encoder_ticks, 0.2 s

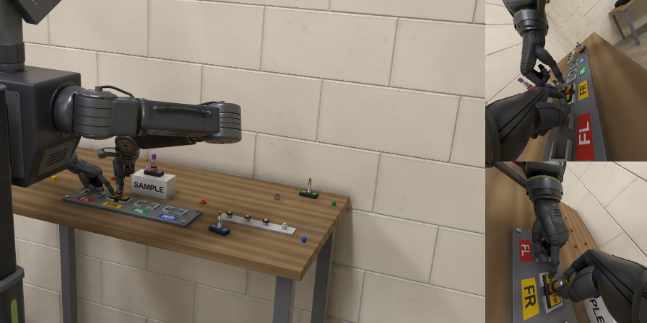R joints 82 46 -109 130 36 -53 61, 403 -59 917, 0 0 -100, 74 67 0, 2, tips 11 29 105, 14 50 106, 5 38 59, -8 34 52, -18 34 47. L joints 65 46 -102 122 31 -29 35, 390 16 877, 9 -20 -97, -42 88 -22, 0, tips 27 -65 79, 24 -92 102, 5 -34 54, -9 -32 49, -19 -31 46. Torso joints 761. Base. Camera -1047 -973 1567, 89 33 -31, 37 -93 5
2977,2568,811,3527,2458,1447,2739,2,11,29,105,14,50,106,5,38,59,-8,34,52,-18,34,47,2789,2577,887,3436,2406,1719,2448,0,27,-65,79,24,-92,102,5,-34,54,-9,-32,49,-19,-31,46,761,0,0,2048

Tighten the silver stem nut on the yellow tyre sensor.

2977,2568,811,3527,2459,1447,2739,0,15,36,102,14,45,103,5,38,58,-9,34,51,-18,34,47,2792,2572,883,3432,2411,1711,2446,0,27,-65,79,24,-86,104,5,-33,54,-9,-32,49,-19,-31,45,761,0,0,2048
